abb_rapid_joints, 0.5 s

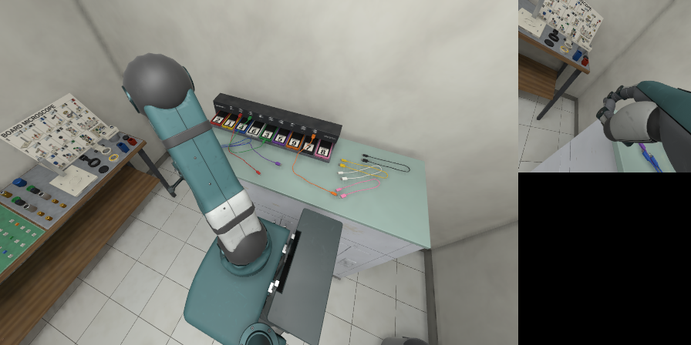R joints 28 28 141 -35 1, 460 -195 84, 15 -7 -99, 87 -47 17, 0, tips 33 78 94, 29 110 121, 5 40 64. Torso joints 863. Base. Head -66 55. Camera -31 107 784, 23 -52 -82, -91 -41 0
MoveAbsJ [28.0,27.6,140.9,-35.1,0.7], vmax, fine, tool0;
g_MoveTo 0.0;
Set_thumb [32.9,77.7,94.3];
Set_index [28.6,109.7,121.1];
Set_middle [5.0,40.2,64.0];
Set_torso [863.1];
Set_base [0.0,0.0,0.0];
Set_head [-65.9,55.0];

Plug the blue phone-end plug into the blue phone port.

MoveAbsJ [43.5,37.5,130.7,-40.3,-0.3], vmax, fine, tool0;
Set_thumb [33.0,78.5,94.9];
Set_index [28.6,109.5,121.2];
Set_middle [5.0,39.6,63.9];
